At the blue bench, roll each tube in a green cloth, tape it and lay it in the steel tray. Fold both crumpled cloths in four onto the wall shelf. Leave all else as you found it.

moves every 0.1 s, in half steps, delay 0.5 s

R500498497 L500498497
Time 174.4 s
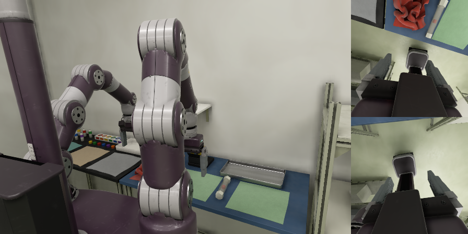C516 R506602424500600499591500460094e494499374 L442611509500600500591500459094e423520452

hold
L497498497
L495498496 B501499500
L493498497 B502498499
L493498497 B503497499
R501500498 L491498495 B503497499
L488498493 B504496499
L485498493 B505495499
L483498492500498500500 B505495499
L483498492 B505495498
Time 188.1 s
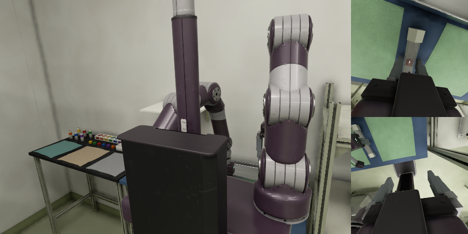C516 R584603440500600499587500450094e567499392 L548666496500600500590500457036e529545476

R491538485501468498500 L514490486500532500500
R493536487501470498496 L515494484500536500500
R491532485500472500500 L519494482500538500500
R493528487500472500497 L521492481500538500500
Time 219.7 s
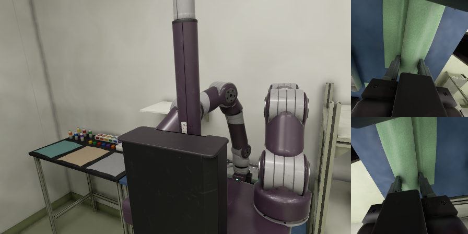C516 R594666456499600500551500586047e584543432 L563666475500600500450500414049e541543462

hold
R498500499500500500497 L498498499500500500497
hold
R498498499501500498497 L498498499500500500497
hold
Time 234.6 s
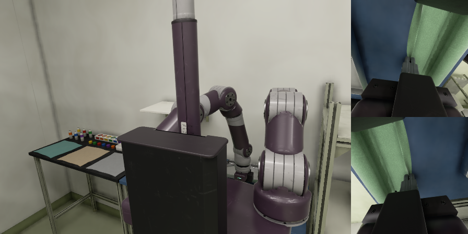C516 R597669463500600500551500586003e585548436 L567668482500600500450500414003e541548465

R498504499
hold
hold
hold
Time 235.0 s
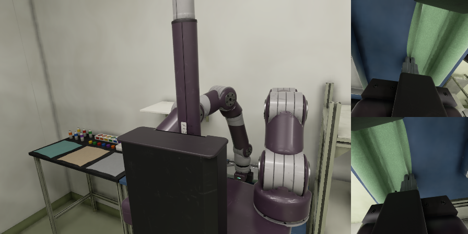C516 R597669463500600500551500586002e585548436 L567668482500600501449501414002e541548465

hold
R502498504 L499500504
R507494511499502502500 L504496511497500500500
R512488520 L511490522
R516484525 L513484526
R512480520 L509480520
R505476509 L505478509
R498470496 L498470499
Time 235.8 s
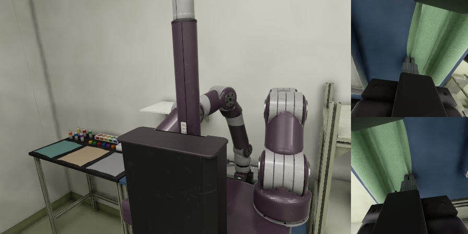C516 R598668464500600500551500586002e586548436 L567668482500600500449500414002e541548466

R493464489 L493464489
R490464484 L488464483
R489466481 L487466482
R486470479 L488470480
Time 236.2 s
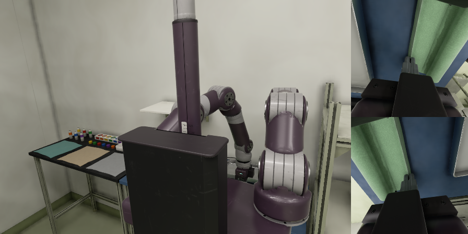C516 R600665469499600500551501586002e586547436 L569665487500600499449499414002e540547467

R486474476 L485474477
R484478475 L482478475
R483478473 L481480472
R481484469 L481484469
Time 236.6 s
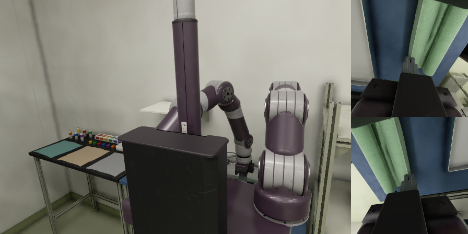C516 R600659467500600500551500586002e585541433 L568659485500600500449500414002e538542465

R481488467 L481488469
R481494467 L479494468
R479498468 L479498468
R479504468 L479504468
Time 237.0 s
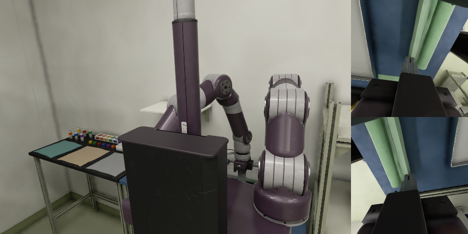C516 R596653462500600500551500586002e582534428 L565653480500600500449500414002e535534461

R483508471 L480508471
R486510476 L483510476
R491510482 L488510483
R495506491
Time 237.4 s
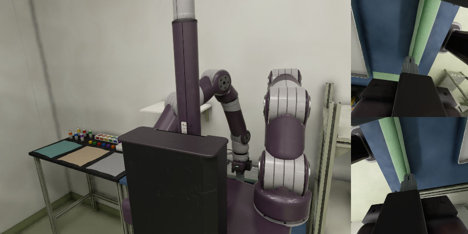C516 R592651455500600500551500586002e580531425 L561651474500600500449500414002e534531457

hold
hold
hold
R497504495 L495506493
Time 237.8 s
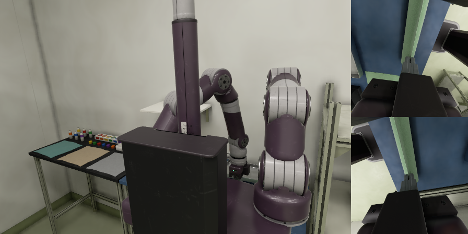C516 R589652450500600500551500586002e579531424 L558653468500600499449500414002e535530455

R495510491 L493512489
R492514488 L492514488
R492512488 L493512489
R493512489 L493512489
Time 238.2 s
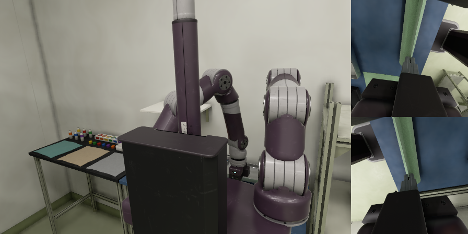C516 R589653449499600500551500586002e579531424 L558653468500600499449499414002e535531455

R493512489 L492510488
L493506492
hold
hold
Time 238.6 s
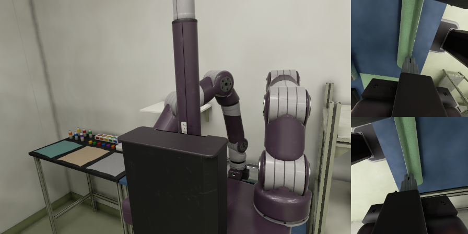C516 R588656447499600500551501586002e579532424 L557656466500600499449499414002e536532455

hold
R498498499500500500518 L498498499500498500518
hold
hold
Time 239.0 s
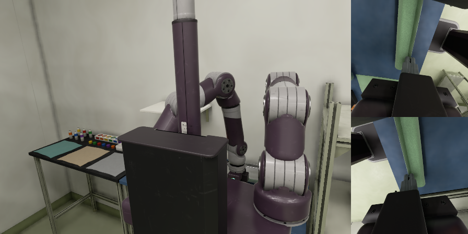C516 R587658446499600500551500586002e579534425 L556658464500600499449499414002e537534455

hold
R499498502500500500520 L500498500500500500520
R500496503 L500496503
hold
hold
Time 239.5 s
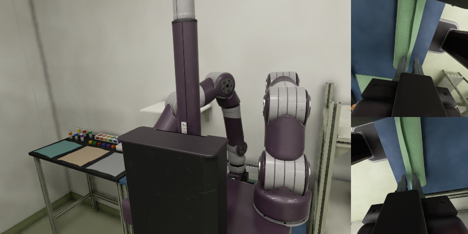C516 R587658446499600500551501586020e579534425 L556658464500600499450499414020e537534455

hold
hold
R500500503500500500478 L502500501500500500478
R502502504 L502502504
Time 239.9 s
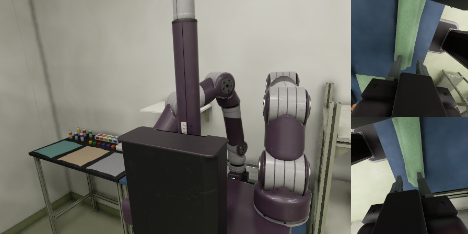C516 R587658446499600500551501586040e579534425 L556658464500600499450499414040e537534455

hold
hold
R498498499
L498498499
hold
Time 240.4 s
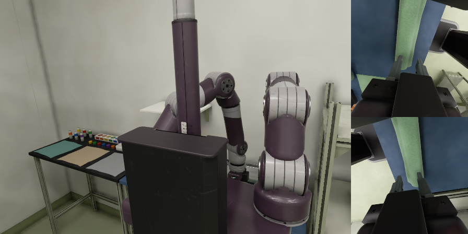C516 R587658447499600500551501586040e579534425 L556658465500600499450499414023e537534455

hold
L500500500
R498502499 L498502499
R498504499 L498504499
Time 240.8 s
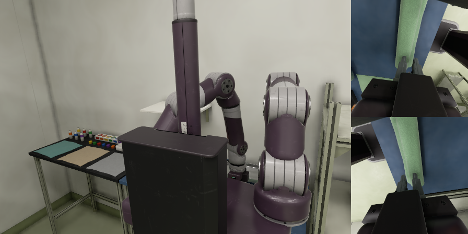C516 R588658447499600500551501586018e580534426 L557658465500600499450499414018e537534455

R498504499 L498504499
R498502499 L498504499
R498502499 L498504499
R497504500 L498504499
R497504500 L498502499
R498504499 L498502499
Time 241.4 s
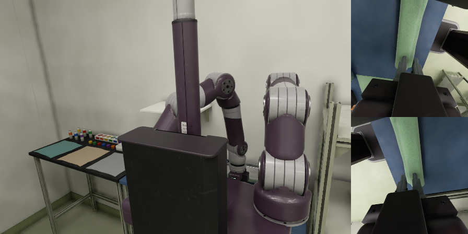C516 R588659447499600500551501586018e580535426 L557659465500600499450499414018e537535455

R498504499 L498504499
hold
R498498499 L498498499
hold
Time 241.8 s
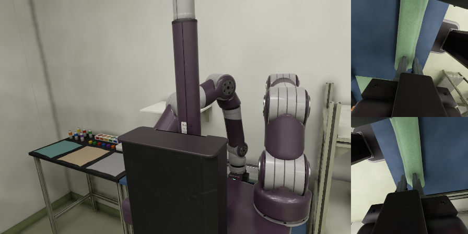C516 R587660447499600500551501586018e580536427 L557660465500600499450499414018e538536456

hold
hold
hold
hold
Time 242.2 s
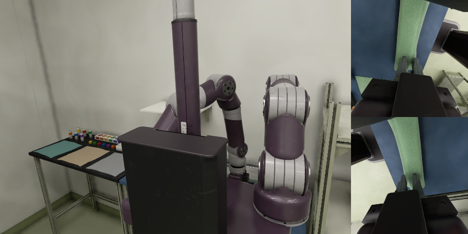C516 R587660447499600500551500586018e580536427 L557660465500600499450499414018e538536456

hold
hold
hold
hold
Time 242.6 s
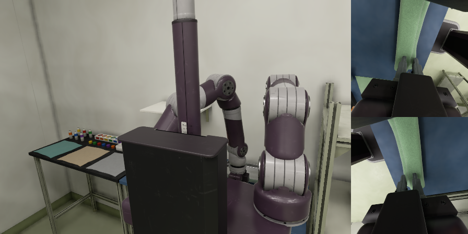C516 R587660447499600500551501586018e580536427 L557660465500600499450499414018e538536456

hold
hold
R500496503501498498492 L500496503502502501492
R503494505 L501494506
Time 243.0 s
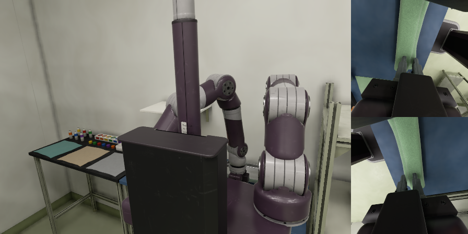C516 R587660447499600500551501586018e580536427 L557660465500600499450499414018e538536456

R504496508 L502496507
R504498508 L504498508501500498500
R502500504 L502502504
R500502500 L500504500
R498502499
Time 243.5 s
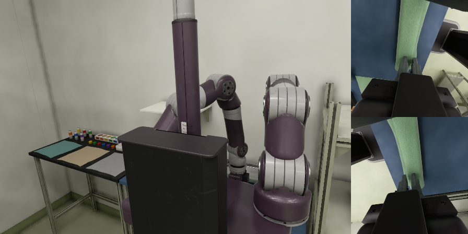C516 R588660447500600500551500586010e580536427 L557660466500600499449499414010e538536456

R498502499 L498500499
hold
L500500500
R500498503 L502500504
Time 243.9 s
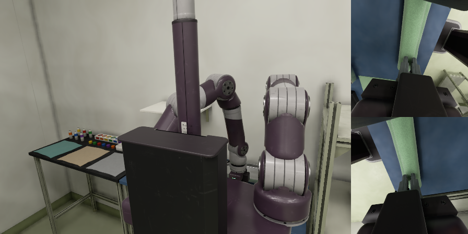C516 R589660449500600500551500586010e580536427 L558660467500600500449500414010e538536456

R504498508 L504498508
R507498511 L506498512
R507498511 L506498512
R506498512 L505498509
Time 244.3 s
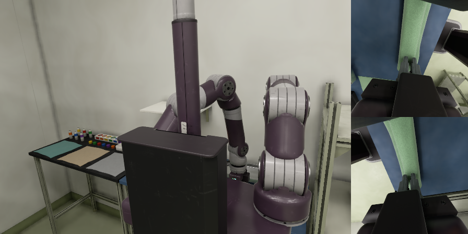C516 R589660449500600500551500586010e580536427 L558660467500600500449500414010e538536456

R506498512 L507498511
R505500509 L506500512
R505502509 L504502511
R506500512 L505500509
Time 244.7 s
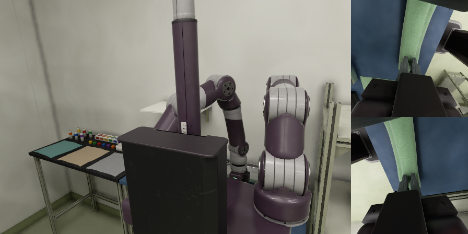C516 R590660450500600500551500586010e581537428 L559660469500600500449500414010e538537457

R507498513 L507500511
R506498512 L507500513
R504498511 L506498512
R502498507
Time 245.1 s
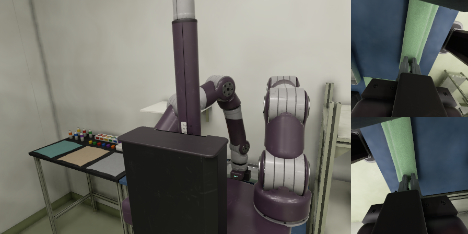C516 R591660453500600500551500586010e582538429 L560660471500600500449500414010e538537458

hold
hold
R498496496500500500508 L498496499500500500508
R498492496 L498494496
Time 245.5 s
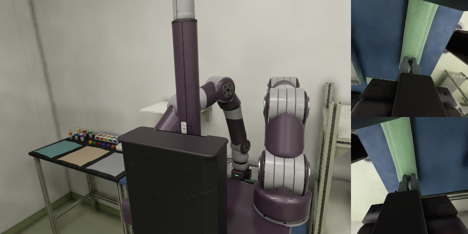C516 R593660456500600500551500586010e582538430 L562660474500600500449500414010e538538460

R497494495 L497494495
R495498493 L495496493
R494502495 L497500495
R497504497 L497504497
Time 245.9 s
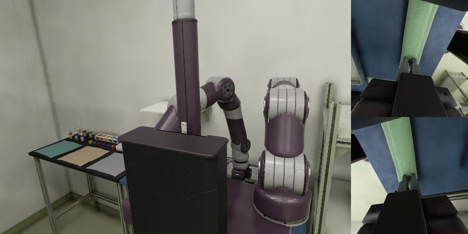C516 R593660456500600500551500586010e582538430 L562660475500600500449500414010e538538460

R498504499 L498506499
hold
R498500499
hold
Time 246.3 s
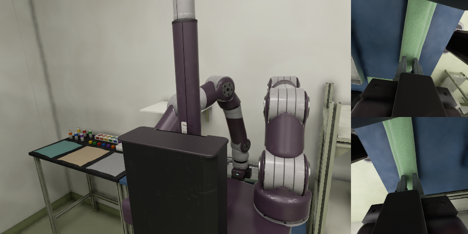C516 R593659455500600500551500586018e582538429 L562659474500600500449500414018e538538459

R502498504 L500500503
R504498508 L504498508
R505498509 L504498511
R505498509 L505500509
R505498509 L505500509
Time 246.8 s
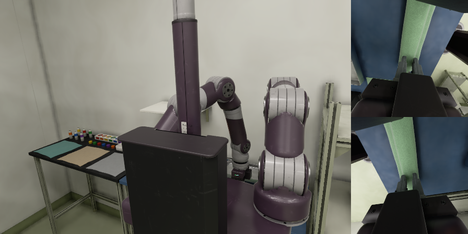C516 R592660455500600500551500586018e582538430 L562660474500600500449500414018e538538460

R505500509 L505500509
R504500511 L505500509
R504498511 L505500509
R505498509 L504498511
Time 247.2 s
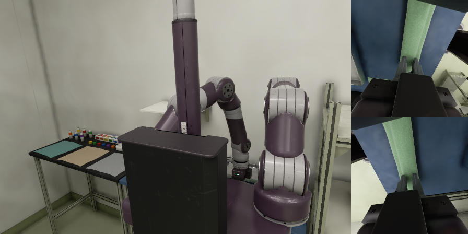C516 R593660457500600500551500586018e583539430 L562660475500600500449500414018e538539460

R505498509 L504498511
R505498509 L505500509
R505498509 L505500509
R505500509 L505500509
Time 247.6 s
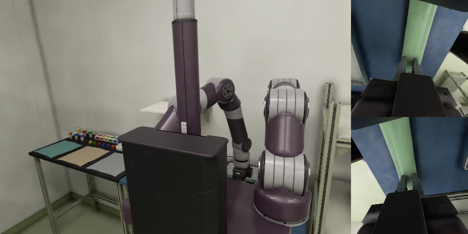C516 R595660459500600500551500586018e583540431 L564660477500600500449500414018e538540461

R504500508 L504500508
R502500504 L502500504
hold
hold
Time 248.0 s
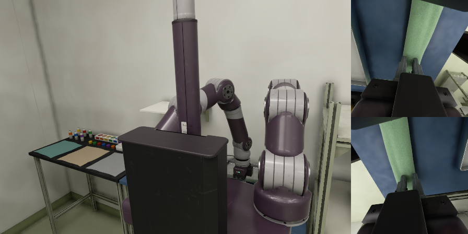C516 R596660462500600500551500586018e584540432 L565660480499600500449499414019e538541463

hold
R499498502 L499498502
R500496503 L500498503
R502496504 L502496504
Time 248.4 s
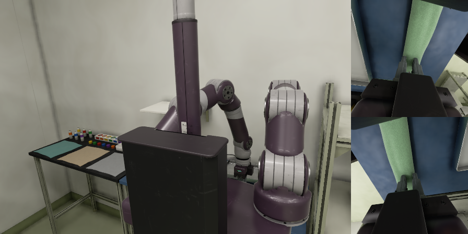C516 R597660463500600500551500586018e584541433 L566660482499600500449500414019e538541463

R502496504 L502496504
R502496504 L503496505
R502496507 L503498505
R502498507 L501498506
R503498505 L501498506
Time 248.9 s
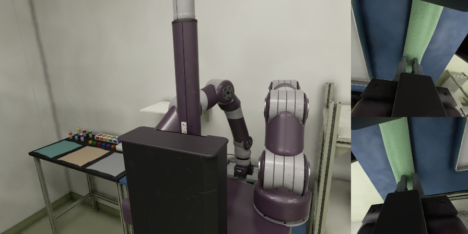C516 R598660464500600500551500586018e584541433 L567660482499600500449500414018e538541463

R503498505 L502498507
R503500505 L503500505
R501500506 L503500505
R502500504 L503500505
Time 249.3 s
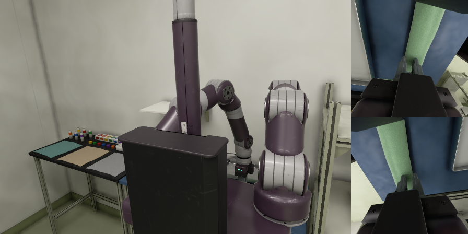C516 R598660465500600500551500586018e585541433 L567660483500600500449500414018e538541464

R500500503
L499500502
hold
hold
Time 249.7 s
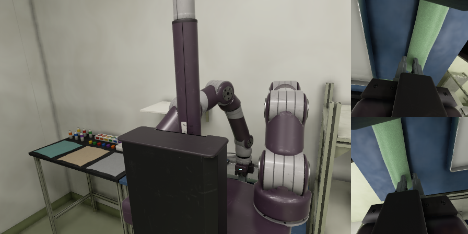C516 R599660467500600500551500586018e585542434 L568660485500600500449500414018e538542465

hold
R498492496501500498482 L497492495500500500482
R495488493 L493488492
R488490483 L491490485
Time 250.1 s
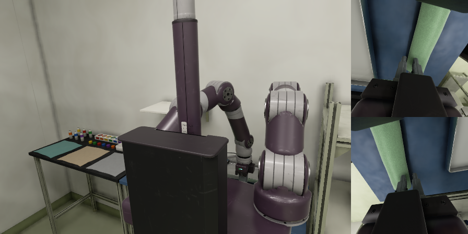C516 R600660467500600500551500586018e585543434 L569660486500600500449500414018e539543465

R484496475 L488494480
R483498473 L486498479
R486500479 L487500482
R492504488 L492504488
R497508495 L497510495
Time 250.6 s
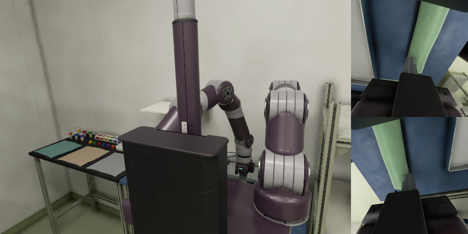C516 R599659466500600501551499586000e584541433 L568659485500600500449500414000e538541464

R498508499 L498510499
R498506499 L498506499
hold
R498502499 L498502499
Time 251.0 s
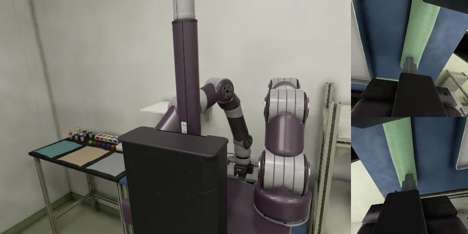C516 R596659462500600501551499586000e583539431 L566659481500600500449500414000e538540462

R502502504 L500502503
R502502507 L503502505
R505502509 L504502508
R505502509 L505502509
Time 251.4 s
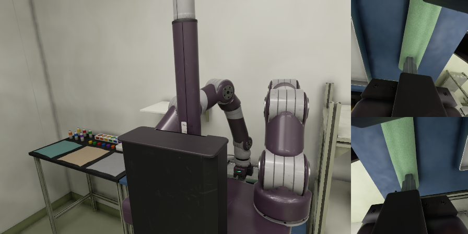C516 R596660461500600500551499586000e584540432 L566660481500600500449500414000e538541463

R505502509 L505502509
R505502509 L504502508
R505502509 L504502508
R505502509500500500500 L504502508
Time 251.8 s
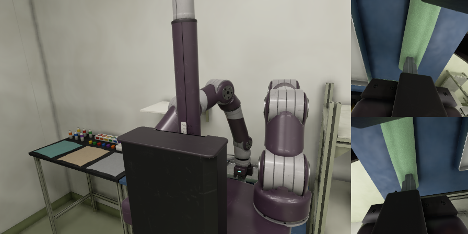C516 R596660462500600500551500586000e584541432 L566660481499600500449500414000e538541463

R505502509 L505502509
R505502509 L505502509
R505502509 L504502508
R505502509 L504502508
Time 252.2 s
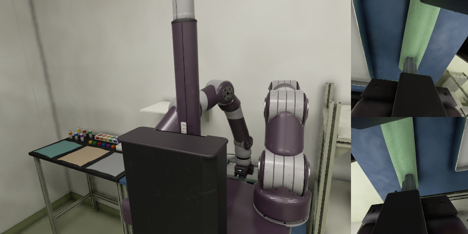C516 R598660464500600500550500586000e585541433 L567660483499600500449500414000e539542464

R505502509 L504502508
R505502509 L504502508
R505502509 L502502510
R505502509 L504502508
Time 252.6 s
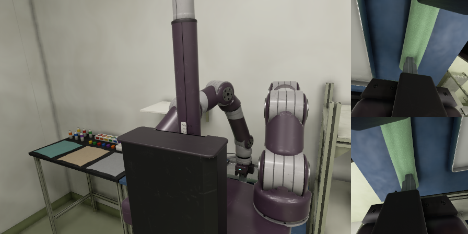C516 R599660466500600500550500586000e585542434 L568660485499600500449499414000e539543465

L503502505
hold
hold
hold
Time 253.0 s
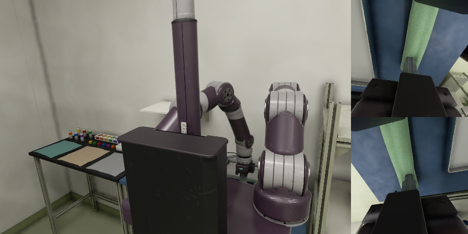C516 R600660468500600500550500586000e586543435 L569660487499600500449499414000e539544465

L497494497503500497510
L498486496505500497517
L499480492509500495500
L500480487512500494510
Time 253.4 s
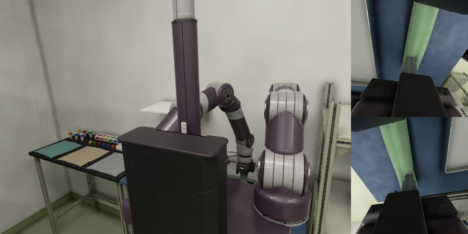C516 R601660469500600500551500586000e586544435 L570660488500600500449500414000e539544466

L503484484518500491500
L503488480523500488510
L506490474524500486500
L507492469523500485509
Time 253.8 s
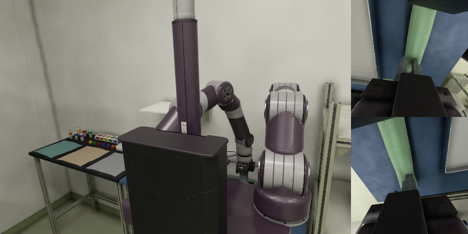C516 R601660470500600500551500586000e586544435 L570659487501600502449503414017e538543465

L506494474521500486500
L503496480523500488507
L502504488521500486500
L500512497517500488503
